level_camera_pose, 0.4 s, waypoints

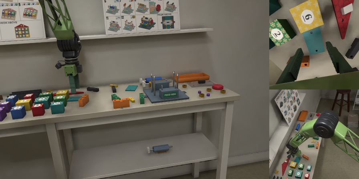R -323 329 1028, 0 100 0, 1 0 100, 63. Base. Camera 382, -2 32 95, 100 5 0
R419582507500600500501500600063 B500500500

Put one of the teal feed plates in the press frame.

R420594507500600500500500600063
